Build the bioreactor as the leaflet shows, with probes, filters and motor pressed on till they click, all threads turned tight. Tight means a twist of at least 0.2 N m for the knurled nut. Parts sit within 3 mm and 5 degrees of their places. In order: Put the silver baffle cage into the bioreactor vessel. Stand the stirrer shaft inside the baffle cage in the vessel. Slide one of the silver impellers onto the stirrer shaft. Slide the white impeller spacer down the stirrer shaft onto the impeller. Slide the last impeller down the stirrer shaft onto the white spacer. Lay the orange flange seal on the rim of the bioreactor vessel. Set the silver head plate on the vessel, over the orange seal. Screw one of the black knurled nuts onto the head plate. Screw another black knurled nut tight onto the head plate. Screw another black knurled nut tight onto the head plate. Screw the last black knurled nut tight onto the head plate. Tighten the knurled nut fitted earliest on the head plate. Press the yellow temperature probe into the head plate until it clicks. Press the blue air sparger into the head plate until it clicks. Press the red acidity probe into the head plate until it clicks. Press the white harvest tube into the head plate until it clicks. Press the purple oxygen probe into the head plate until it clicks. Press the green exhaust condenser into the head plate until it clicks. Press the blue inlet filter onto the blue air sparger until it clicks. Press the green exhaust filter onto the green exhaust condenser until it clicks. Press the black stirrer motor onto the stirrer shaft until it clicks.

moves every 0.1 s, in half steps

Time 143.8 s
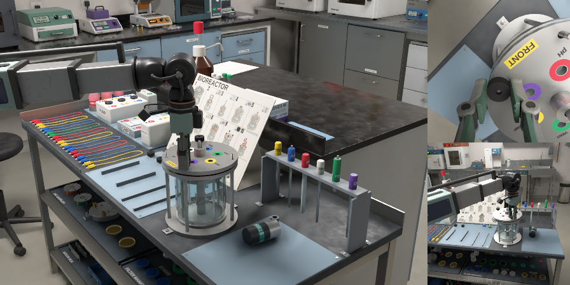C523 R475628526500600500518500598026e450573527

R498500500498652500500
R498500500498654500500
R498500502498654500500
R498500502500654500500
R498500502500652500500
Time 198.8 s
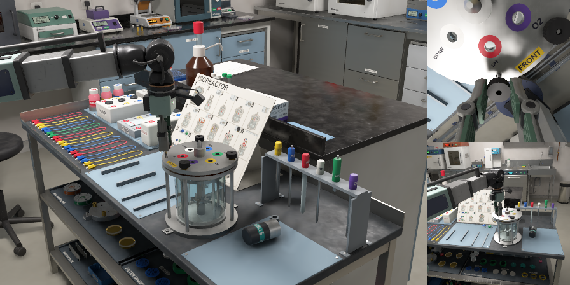C523 R462623544500600499488499401026e437569542

R500526500
R500524500
hold
hold
hold
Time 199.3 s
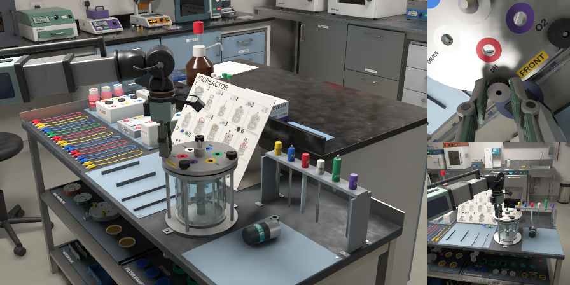C523 R462627544500600499488499401026e437572542

R500502500500544500500
R500504500502586500500
R500504500502624500500
R500504500502638500500
R500504500502642500500
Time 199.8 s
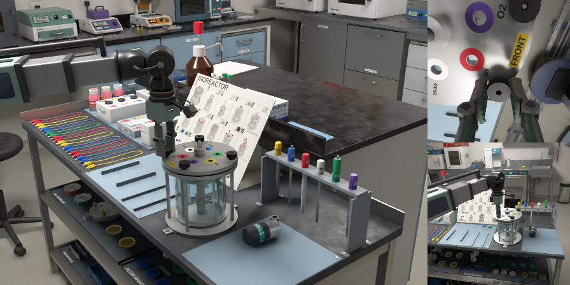C523 R462627544500600499432499427026e437572542

R500504500502644498500
R500504500500644498500
R500502500500644498500
R500502502500644498500
R500502502500644498500
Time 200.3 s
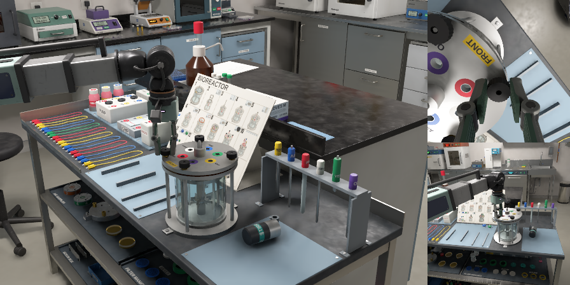C523 R462627544500600499401500515026e438572542

R500504502500644498500
R500504500500644498500
R500502500500644498500
R500502500500644498500
R500502500500644498500
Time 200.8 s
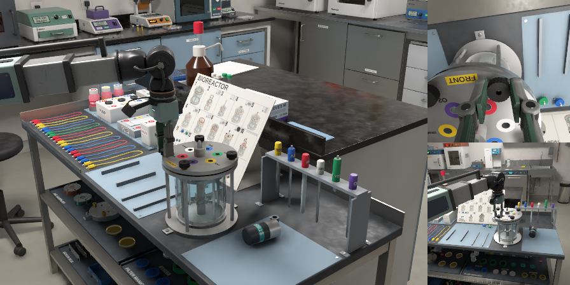C523 R462627544499600500448500586026e438572542

R500502500500644498500
R500502500500644498500
R502504500500646498500
R502502500500646498500
R502502500500644500500
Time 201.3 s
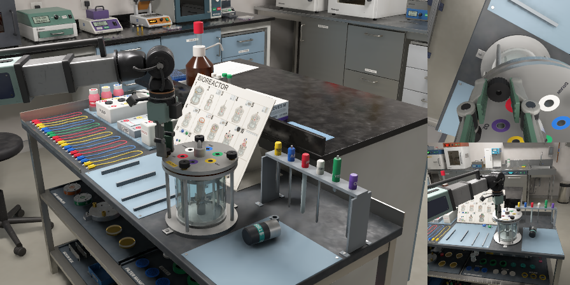C523 R462627544500600500551500586026e437572542

R502502500500644500500
R500502500500644500500
R500502500500644500500
R500502500500644500500
R500502500500644500500
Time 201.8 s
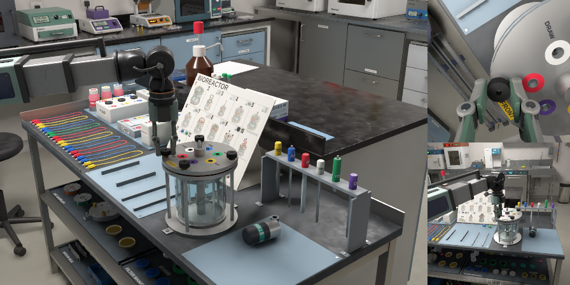C523 R462627544500600500600500505026e437572542

R500502500500644500500
R500502500500644500500
R500502500500644500500
R500502500500644500500
R500502500500636500500
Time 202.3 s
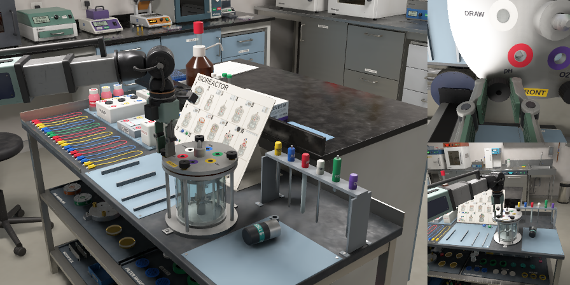C523 R462627544500600500560500420026e437572542

R500502500500600500500
hold
hold
hold
hold
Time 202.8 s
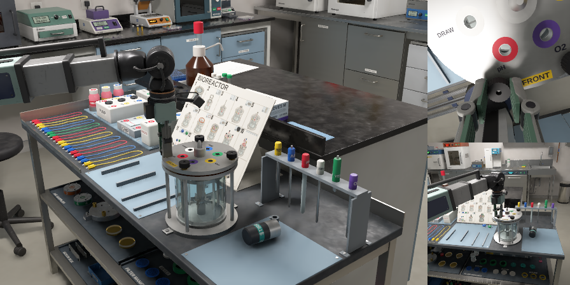C523 R462627544500600500530500404026e437572542

hold
R500502500500454500510
R500502500500406500500
R500502500500368500500
R500500500500352500500
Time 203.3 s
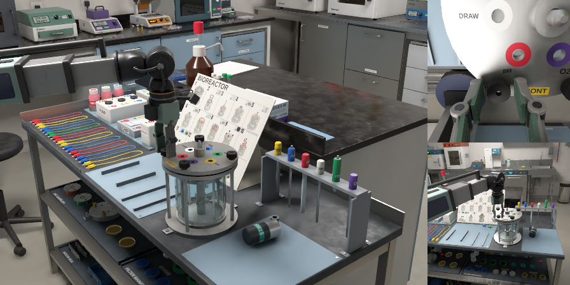C523 R462627544500600500562500422036e437572542

R500500500500348500500
R500500500500348500500
R500500500500348500500
R500500500498348500500
R500500500498346500500
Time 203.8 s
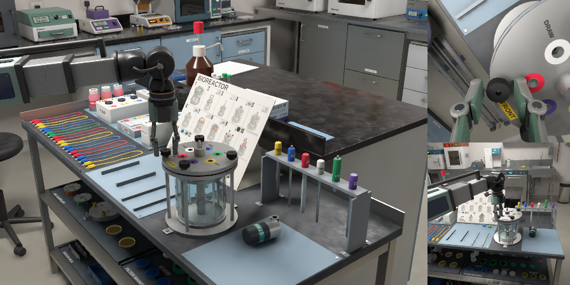C523 R462627544500600500597500524036e437572542

R500500500498346500500
R500500500500346502500
R500500500500348502500
R500500500500348502500
R500500500500348500500
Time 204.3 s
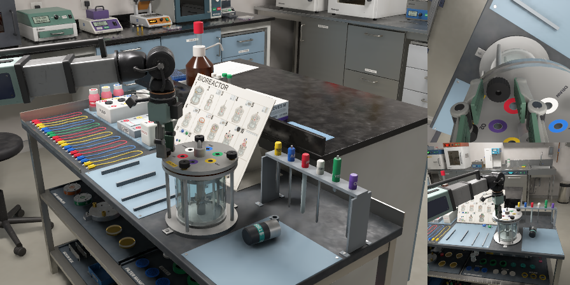C523 R462627544500600500528500596036e437572542

R500500500500346500500
R500500500500346500500
R500500500500346500500
R500500500500348500500
R500500500500348500500
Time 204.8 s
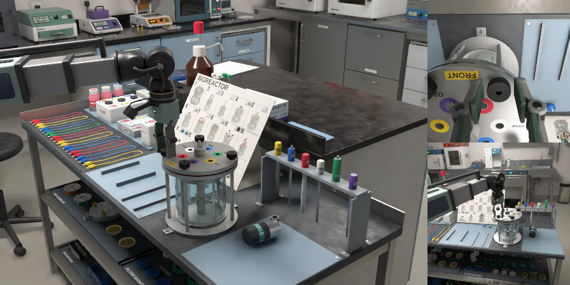C523 R462627544500600500430500572036e437572542

R500500500498348500500
R500500500498346500500
R500500500498346500500
R500500500500346500500
R500500500500348502500
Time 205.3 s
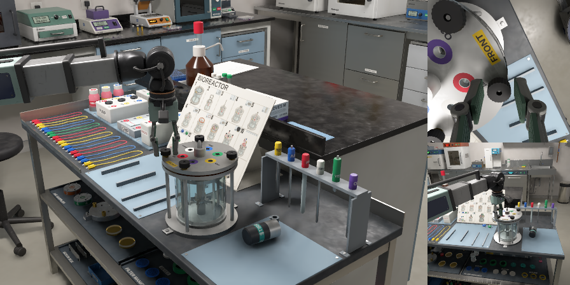C523 R462627544500600500403500476036e437572542

R500500500500348502500
R500500500500348500500
R500500500500346500500
R500500500500362500464
R500500500500440500500
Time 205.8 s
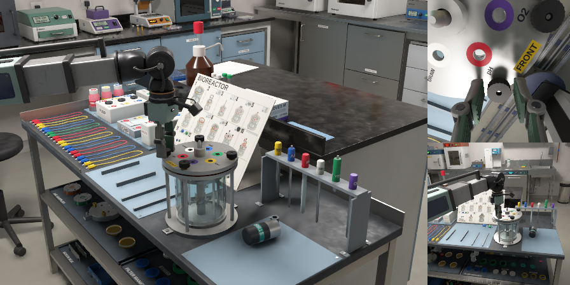C523 R462627544500600500461500408035e437572542

R500500500500530500500
R500500500500604500500
R500500500500638500500
R500500500500650500500
R500502500500652500500
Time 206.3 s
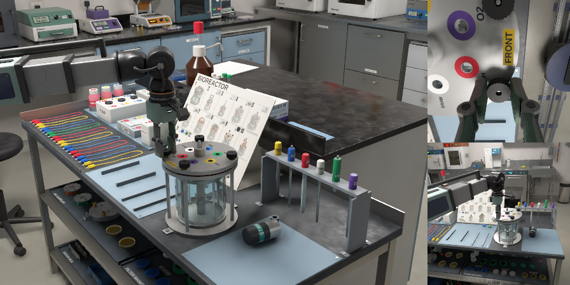C523 R462627544500600500421500438026e437572542

R500502500500652500500
R500502500500652498500
R500502502500654498500
R500500502500654498500
R500500502500654498500
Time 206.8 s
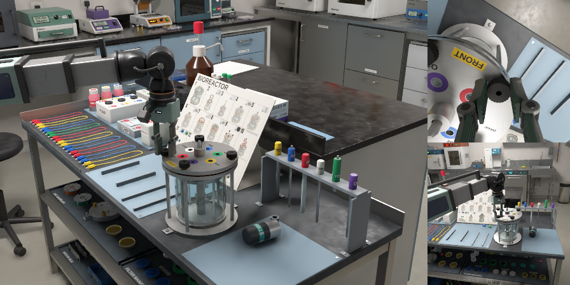C523 R462627544500600500407500537026e437572542

R500502500500652498500
R500502500500652498500
R500502500500654498500
R500502500500654498500
R502500500500654498500
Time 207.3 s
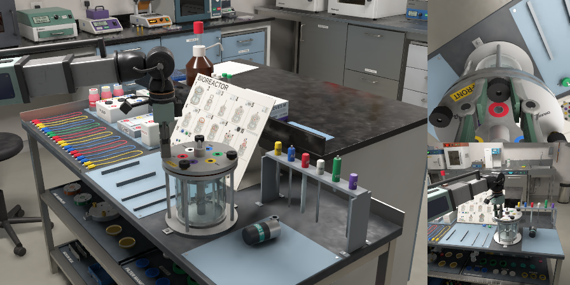C523 R462627544500600500496500600026e437573542

R502500500500652500500
R502500500500652500500
R502500500500654500500
R500500500500654500500
R500500500500654500500
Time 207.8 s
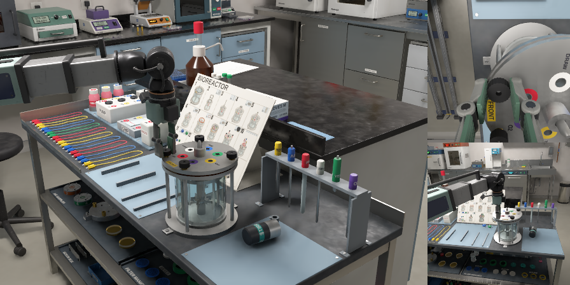C523 R462627544500600500585500553026e437573542

R500500500500652500500
R500500500500652500500
R500500500500654500500
R500500500500654500500
R500500500500654500500
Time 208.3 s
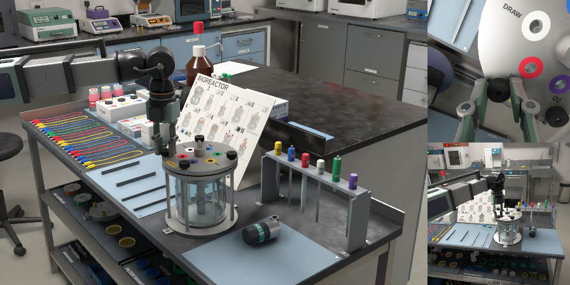C523 R462627544500600500588500453026e437573542

R500500500500652500500
R500500500500646500500
R500500500500606500500
R500500500500562500500
hold
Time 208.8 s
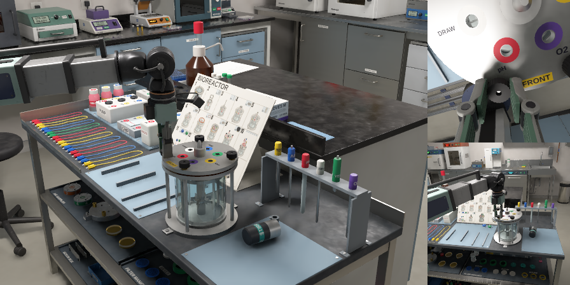C523 R462627544500600500533500406026e437573542

hold
hold
hold
R500500500500454500510
R500500500500406500500
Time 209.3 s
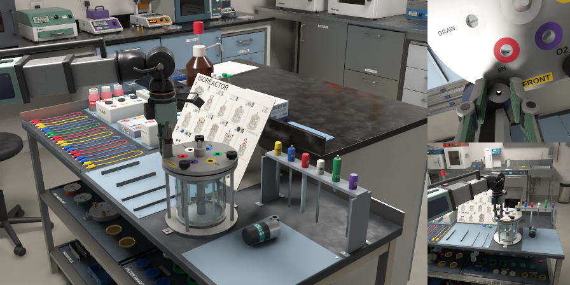C523 R462627544500600500539500408032e437573542

R500500500500368500500
R500500500500354500500
R500500500500350500500
R500500500500348500500
R500500500500346500500
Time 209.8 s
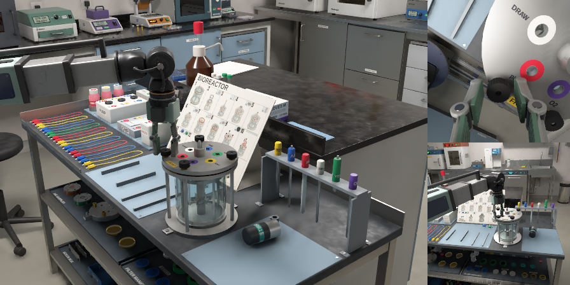C523 R462627544500600500598500482036e437573542

R500500500500346500500
R500500500500346500500
R500500500500348500500
R500500500498348500500
R500500500498348500500
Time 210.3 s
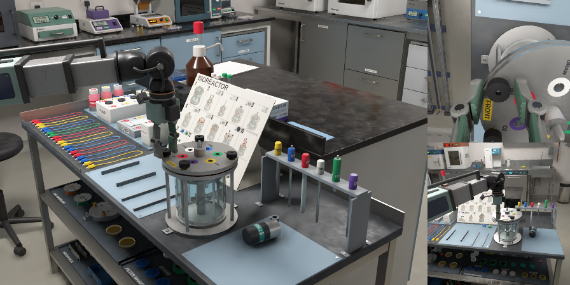C523 R462627544500600500564500576036e437573542

R500500500498346500500
R500500500500346502500
R500500500500346502500
R500500500500348502500
R500500500500348500500
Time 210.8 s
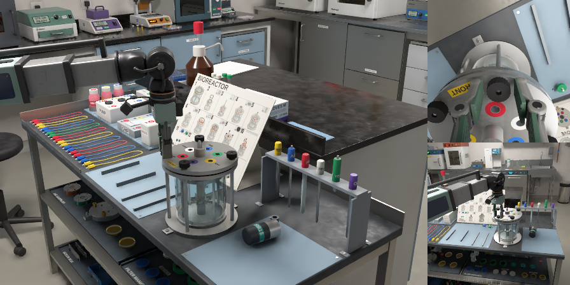C523 R462627544500600500466500594036e437573542

R500500500500348500500
R500500500500346500500
R500500500500346500500
R500500500500346500500
R500500500500348500500
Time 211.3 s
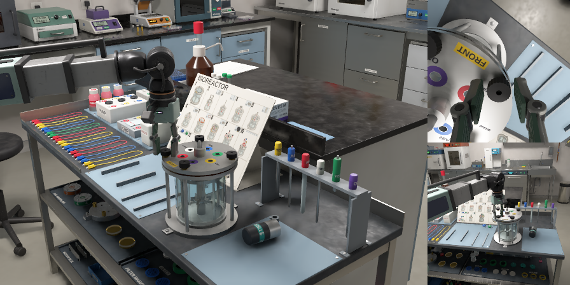C523 R462627544500600500401500517036e437573542

R500500500500348500500
R500500500500348500500
R500500500500346500500
R500500500500346500500
R500500500498346500500
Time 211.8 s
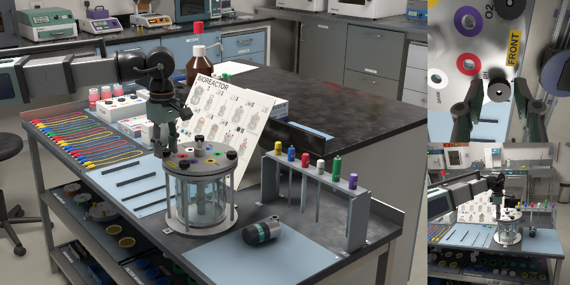C523 R462627544500600500436500423036e437573542

R500500500498362500464
R500500500500440500500
R500500500500530500500
R500500500502604500500
R500500500500638500500
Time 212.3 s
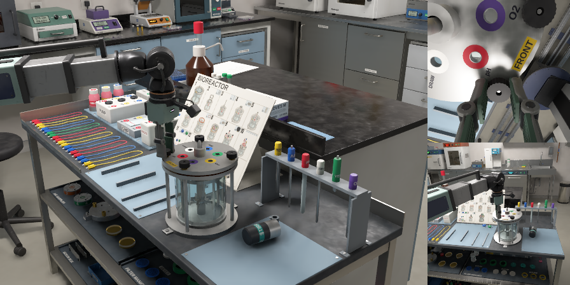C523 R462627544500600499444499417025e437573542

R500500500500650498500
R500502500500652498500
R500502500500654498500
R500502500500654498500
R500502500500654498500
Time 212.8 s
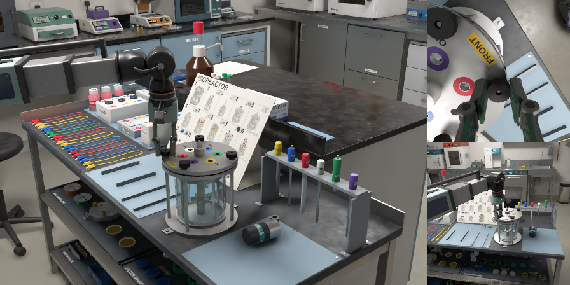C523 R462627544500600500400500496025e438573542

R500500500500652498500
R500500500500652498500
R500502500500652498500
R500502500500654498500
R500502500500654498500
